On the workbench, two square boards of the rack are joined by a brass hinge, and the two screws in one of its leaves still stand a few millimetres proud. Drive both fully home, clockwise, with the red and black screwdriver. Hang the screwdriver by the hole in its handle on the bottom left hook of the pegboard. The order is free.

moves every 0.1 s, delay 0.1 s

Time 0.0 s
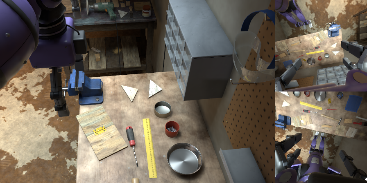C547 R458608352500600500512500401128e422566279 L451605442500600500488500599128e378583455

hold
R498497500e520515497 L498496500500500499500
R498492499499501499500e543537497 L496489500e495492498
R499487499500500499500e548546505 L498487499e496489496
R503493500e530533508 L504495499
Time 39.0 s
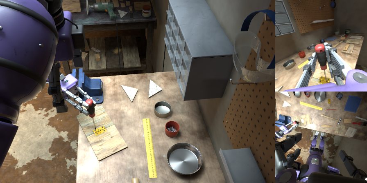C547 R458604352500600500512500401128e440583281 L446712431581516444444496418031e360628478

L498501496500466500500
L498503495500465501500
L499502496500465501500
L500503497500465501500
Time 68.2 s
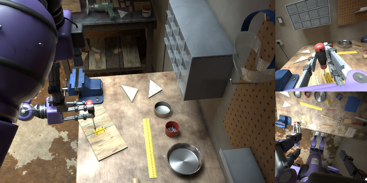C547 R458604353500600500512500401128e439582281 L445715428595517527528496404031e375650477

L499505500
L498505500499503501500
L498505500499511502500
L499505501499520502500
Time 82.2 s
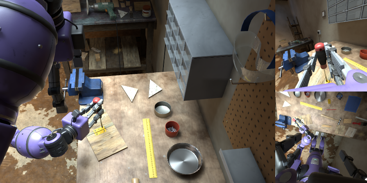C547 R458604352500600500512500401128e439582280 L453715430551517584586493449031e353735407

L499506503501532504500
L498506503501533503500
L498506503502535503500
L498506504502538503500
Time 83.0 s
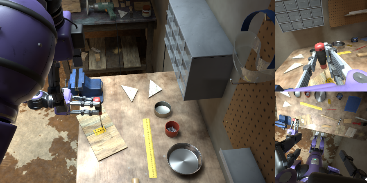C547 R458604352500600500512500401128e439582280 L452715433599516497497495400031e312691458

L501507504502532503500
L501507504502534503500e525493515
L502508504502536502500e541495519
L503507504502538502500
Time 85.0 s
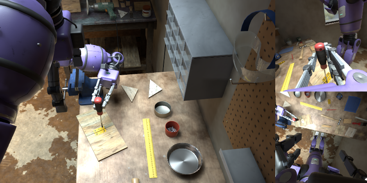C547 R458604352500600500512500401128e439582280 L457715436477517404403496523031e401673462

hold
hold
hold
L500501503500496500500
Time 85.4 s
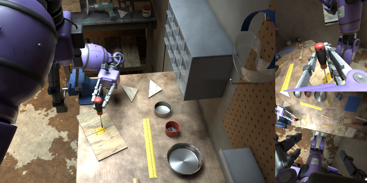C547 R458604352500600500512500401128e439582280 L457715436476516404403496523031e403671461

L499497504498491500500
L497496503498482500500
L496495502499472500500
L493497502500464500500
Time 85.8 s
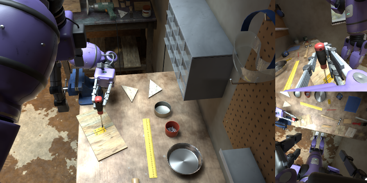C547 R459604353500600500512500401128e439582281 L457714437496514401400496503031e393669468

L492498501500459500500e422458527
L493499500499459500500e433454517
L495500499499461501500
L495502498499464501500
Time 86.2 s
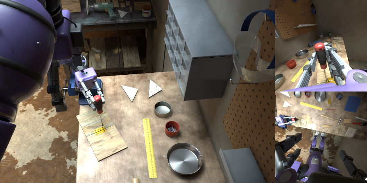C547 R458604353500600500512500401128e439582280 L454713437553513416416497447031e361653479

L496501499500475501500
L496502500500486502500
L498501500500491501500
L499501499500493500500
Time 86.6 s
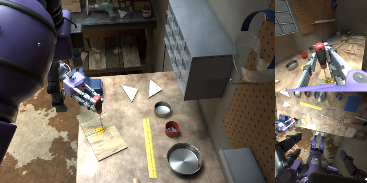C547 R458604352500600500512500401128e439582281 L453713436577515438438496421031e349643479

L500500499500493500500
L499500499500492500500
L498500499500492500500
L498501499499493500500
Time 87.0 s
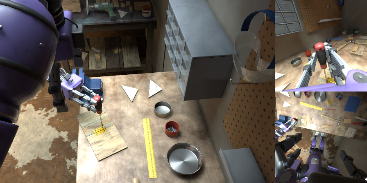C547 R458604352500600500512500401128e439582281 L453713436584515448448496415031e346641479

L500502494499494500500e486515500
L501502491499494500500e467535498
L499500499500492500500e452544493
L496500505500491500500e454542487
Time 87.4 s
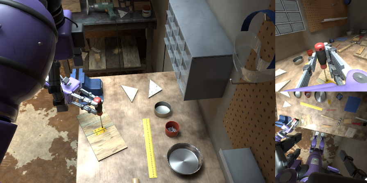C547 R459604353500600500512500401128e439582280 L453714433589515457457495410031e338648478

L498497503500491499500e459546482
L498502500500489500500
L501498499500487499500
L500499499500486499500
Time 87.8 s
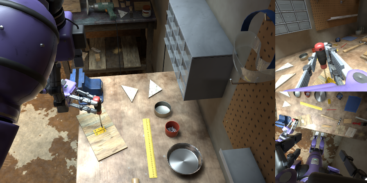C547 R459604353500600500512500401128e439582281 L452714435595515471471496404031e319670470

L498500498500485500500
L499500498500485500500
L500500498500486500500e493557437
L500501497499485499500e500549435
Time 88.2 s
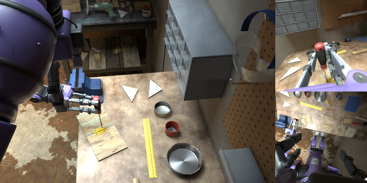C547 R458604352500600500512500401128e439582281 L452713434599515493493497400031e307703444

L500501496499481499500e509549423
L501499496500477500500e516548411
L500501496500476501500e525538408
L501500495500475500500e530527407
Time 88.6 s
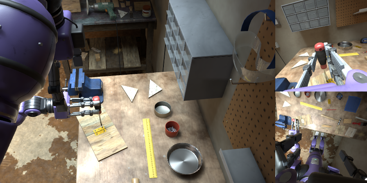C547 R458604353500600500512500401128e439582281 L451714433596515523524496403031e310724411

L502499496500476499500e534515407
L501499496500485499500e525505438
L501499497500495500500e510501477
Le501500497
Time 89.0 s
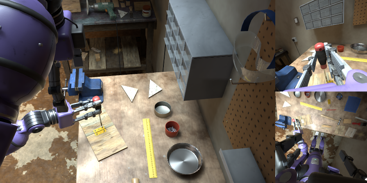C547 R459604352500600500512500401128e439582281 L452713431586515549550496413031e323731376

hold
hold
L500501499500500500500
hold
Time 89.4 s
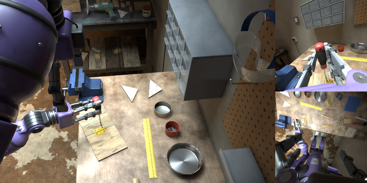C547 R458604353500600500512500401128e439582280 L452714432586515549550496413031e323731375

L502500500500502500500e497501512
L503501500500504500500e493501526
L503502500500504499500e493500524
L501503500e495499514
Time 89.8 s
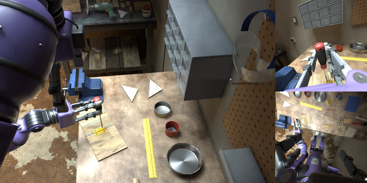C547 R458604353500600500512500401128e439582280 L453714431588515546547496412031e322732380

L500503499e497499508
L500503499e498499507
L500504500499500501500e498499508
L499506501499501502500e496499513
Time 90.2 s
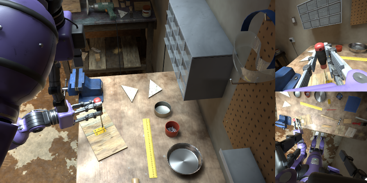C547 R458604352500600500512500401128e439582280 L453715431588514545546496411031e320731385

L498506502499509502500
L497506503499519503500
L497506505499525503500
L498506506500526502500
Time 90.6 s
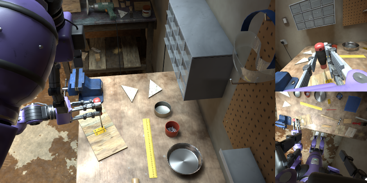C547 R458604352500600500512500401128e439582280 L452715432595515527528496404031e313727404

L500506505500526502500
L501506505501526503500
L502506505502526504500
L502506506502526503500
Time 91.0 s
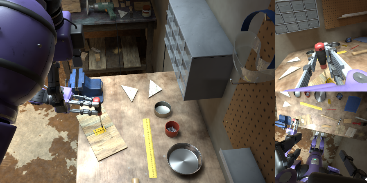C547 R458604352500600500512500401128e439582280 L452715433598513487487495401031e307700447

L502506506502526503500
L503506505502528503500
L504506505502531502500
L504506506503533502500
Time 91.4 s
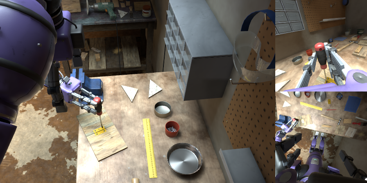C547 R458604352500600500512500401128e439582280 L453715435584513447447495415031e325668473

L504506505503532501500
L504506505503532501500
L504506504503534500500
L505506502504535500500
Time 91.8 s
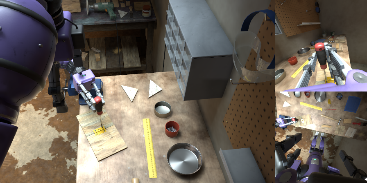C547 R458604352500600500512500401128e439582280 L454715437547514413412495452031e350663478

L506505501504535500500
L506506501503534500500
L506507501503533499500
L504506500503523499500
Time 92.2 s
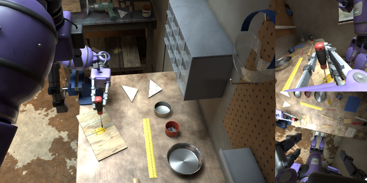C547 R458604352500600500512500401128e439582280 L457715437497514401400495503031e382675470

L502506499503510498500
hold
L500506501502500498500
hold
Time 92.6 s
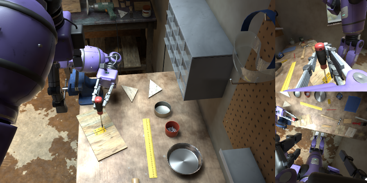C547 R458604352500600500512500401128e439582280 L457715437482515403402495517031e398677462

L501502501501497500500
L500498501499493500500
L497496501499484499500
L496495501499474499500e434484531
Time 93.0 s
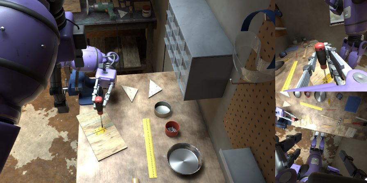C547 R459604352500600500512500401128e440582281 L457715437490513401401495509031e394677464

L494496500499467499500e423472531
L494499499499464500500e423467524
L495500498499463500500
L496499498499464500500
